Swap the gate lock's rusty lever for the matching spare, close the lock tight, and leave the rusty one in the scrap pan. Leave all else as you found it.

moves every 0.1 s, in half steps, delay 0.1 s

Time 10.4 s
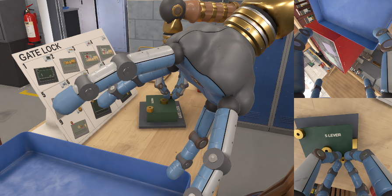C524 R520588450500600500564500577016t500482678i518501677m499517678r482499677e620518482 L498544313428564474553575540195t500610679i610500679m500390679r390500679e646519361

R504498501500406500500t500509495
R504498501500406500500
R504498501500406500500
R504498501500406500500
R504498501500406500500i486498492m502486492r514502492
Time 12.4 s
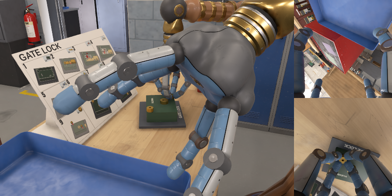C524 R521588450500600500479500402016t500482678i518500677m500518678r482500677e618518489 L498544313428564474553575540195t500610679i610500679m500390679r390500679e646519361

R502498501500402500500i487497493e485494525
R502498501500400500500
R503498503500398500500
R501498503500396500500e478490539
R502498501500396500500
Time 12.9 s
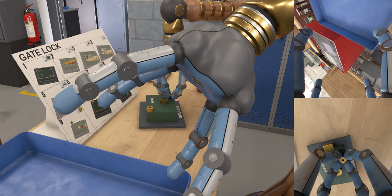C524 R521588450500600500569500427016t500482678i518499677m500517677r482500677e614516496 L498544313428564474553575540195t500610679i610500679m500390679r390500679e646519361

R501498503498392499500
R501498503498394499500
R501498503500432500500
R502498501500476500500
R502498501
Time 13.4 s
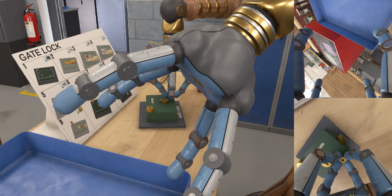C524 R521588450500600500600500501016t500482678i518499677m500517677r482500677e608512506 L498544313428564474553575540195t500610679i610500679m500390679r390500679e646519361

hold
Rt500508495i489499494m501489494r511500494
Rt500503498i496500498m500496498r504500498
R502496501t500499500i501500500m500501500r499500500
R502494501t500499500i501500500m500501500r499500500
R502492501500504500500t500498500i501500500m500501500r499500500
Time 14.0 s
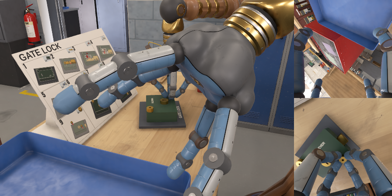C524 R521588450500600500600500501020t500480678i519500678m500519678r481500678e608512506 L498544313428564474553575540195t500610679i610500679m500390679r390500679e646519361

R502492501500542500500t500498500i502500500m500502500r498500500
R502492501500588500500t500497500i503500500m500503500r497500500
R504496499500608500500
R504498499500608500500t500498500i503500500m500503500r497500500
R502500501502606501500t500498501i503500501m500503501
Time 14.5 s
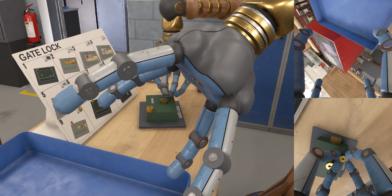C524 R521586450501600499580499440026t500477678i522499678m500522678r478500678e614516496 L498544313428564474553575540195t500610679i610500679m500390679r390500679e646519361

R502500501502602501500r498500501
R502500501502600501500m500502501r498500501
R502498501501598503500t500499500
R504498499499598502500i501500500
R504498501500598500500m500501500
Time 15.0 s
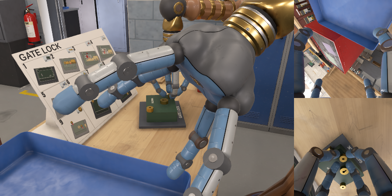C524 R521587450499600500495500400031t500475679i525499679m500525679r475500679e618518488 L498544313428564474553575540195t500610679i610500679m500390679r390500679e646519361

R502500501500596500500e494498500
R502500501500594500500
R501498503500594500500
R502498501500594500500
R502498501500594500500
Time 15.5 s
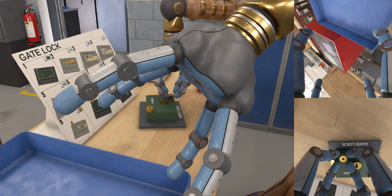C524 R521586450500600500417500444032t500474679i525499679m500526679r475500679e619518486 L498544313428564474553575540195t500610679i610500679m500390679r390500679e646519361

R502500501500592500500
R502500501500592500500
R502498501500594500500
R502498501500594500500
R502498501499592502500
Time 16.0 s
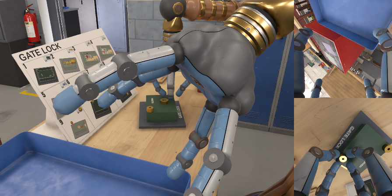C524 R521586450501600501405500530032t500474679i525499679m500526679r475500679e619518484 L498544313428564474553575540195t500610679i610500679m500390679r390500679e646519361

R504498501499592502500
R504498501500594500500
R501500503500594500500
R499500502500592500500
R502500501500592500500
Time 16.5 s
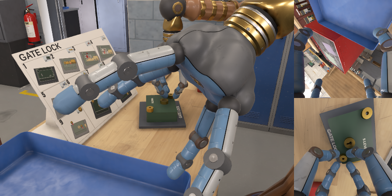C524 R521587450501600500464500593032t500474679i525499679m500526679r475500679e619518483 L498544313428564474553575540195t500610679i610500679m500390679r390500679e646519361

R502500501500594500500
R504502501500594500500
R504504501500592500500i499501500m500498500r501500500
R502504501501592503500t500504498i495501497m500494497r506500497
R501504503501592503500t500503500i498500500m500498500r502500500e499500504
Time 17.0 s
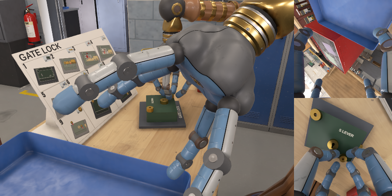C524 R521588450501600500551500586031t500475678i525500679m500525679r475500679e620518481 L498544313428564474553575540195t500610679i610500679m500390679r390500679e646519361

R502502501500562500500t500503501i497500501m500496501r503500501
Rt500502501m500498501
R502498501500502500500t500504500i496500500m500496500r504500500
Rt500503499i496500498m500495498r504500498
Rt500506497i491500495m500490495r510500495
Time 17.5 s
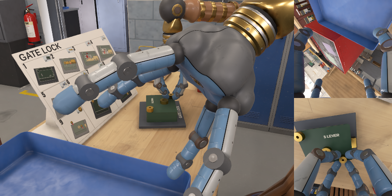C524 R520588450501600500578500562022t500479679i521500679m500520679r479500679e619518482 L498544313428564474553575540195t500610679i610500679m500390679r390500679e646519361

R504500501500498500500t500508496i488500494m500487494r512500494
R502498501500468500500i490500495
R502498501500430500500t500506497i492500496m500491495r508500496
R502498501500410500500
R502498501500406500500t500507496i490500495m500489494r510501495
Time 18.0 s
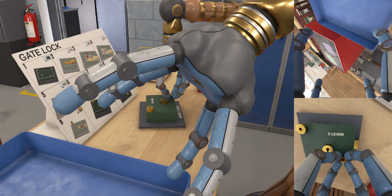C524 R521588450501600500552499585017t500481678i518500677m500518678r482500678e619518482 L498544313428564474553575540195t500610679i610500679m500390679r390500679e646519361

R502498501498406499500t500508496i489500494m500488493r512501494
R502498501498406499500i488499494m500487493
R504498501500406500500
R504498501500406500500r512500493
R502498501500408500500
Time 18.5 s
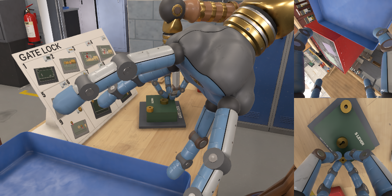C524 R521588450501600501465500594017t500482678i518500678m500518678r482500678e619518483 L498544313428564474553575540195t500610679i610500679m500390679r390500679e646519361

R502498501500408500500
R504498501500406500500
R504498501500406500500e494498513
R504498501500406500500
R504498501500406500500
